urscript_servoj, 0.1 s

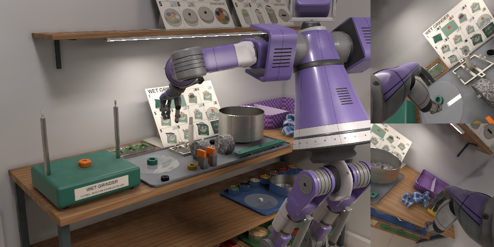R joints 78 107 -65 121 88 -44 11, 380 -420 293, 0 0 -100, 99 14 0, 34, tips 15 22 125, 23 71 125, 7 71 125, -10 40 66. L joints 119 107 -115 129 48 -52 50, 355 423 206, 0 2 -100, -97 -24 0, 55, tips 15 -12 125, 24 -82 126, 6 -82 125, -10 -40 66. Torso joints 478. Base. Camera -1169 967 610, 90 -36 -26, -37 -93 0
servoj([1.3655, 1.8719, -1.1386, 2.1151, 1.5402, -0.7640, 0.1833]) # right
rq_move(165) # right
set_thumb([0.015, 0.022, 0.125]) # right
set_index([0.023, 0.071, 0.125]) # right
set_middle([0.007, 0.071, 0.125]) # right
set_ring([-0.010, 0.040, 0.066]) # right
servoj([2.0703, 1.8691, -2.0123, 2.2595, 0.8419, -0.9089, 0.8751]) # left
rq_move(108) # left
set_thumb([0.015, -0.012, 0.125]) # left
set_index([0.024, -0.082, 0.126]) # left
set_middle([0.006, -0.082, 0.125]) # left
set_ring([-0.010, -0.040, 0.066]) # left
set_torso([0.478])
set_base([0.000, 0.000, 0.0000])

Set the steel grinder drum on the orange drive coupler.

servoj([1.3588, 1.8576, -1.1336, 2.1312, 1.5050, -0.7669, 0.2259]) # right
set_index([0.023, 0.072, 0.125]) # right
servoj([2.0726, 1.8416, -2.0187, 2.2598, 0.8286, -0.9182, 0.9076]) # left
rq_move(114) # left
set_thumb([0.015, -0.014, 0.125]) # left
set_index([0.024, -0.080, 0.126]) # left
set_middle([0.006, -0.080, 0.125]) # left
set_base([0.000, 0.000, -0.0001])
